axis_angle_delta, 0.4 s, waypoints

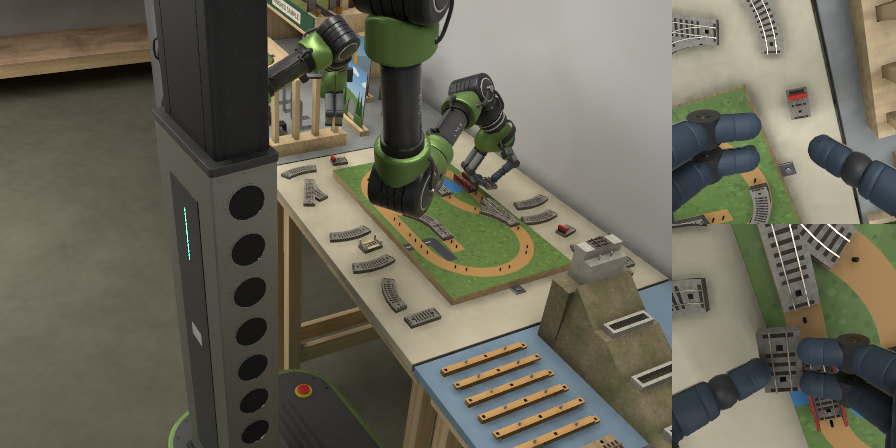R 525 -41 901, 2 -1 -100, -95 31 -2, 16, tips 0 -16 129, 12 16 131, -12 16 131. L 299 271 974, 0 0 -100, 50 87 0, 28, tips 0 23 130, 12 -22 131, -12 -22 131. Base. Camera -514 -960 1663, 47 69 -55, 84 -54 4

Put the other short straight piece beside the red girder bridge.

right position: -2.0 0.1 -1.2; rotation: 0.04 0.00 1.00 10.6; gripper: 0.1; thumb: 0.0 0.7 -0.4; index: 0.0 -0.7 -0.3; middle: 0.0 -0.7 -0.3
left position: 0.0 0.0 0.0; gripper: 2.8; thumb: 0.0 0.0 0.0; index: 0.0 0.0 0.0; middle: 0.0 0.0 0.0
base: 0.0 0.0 0.0
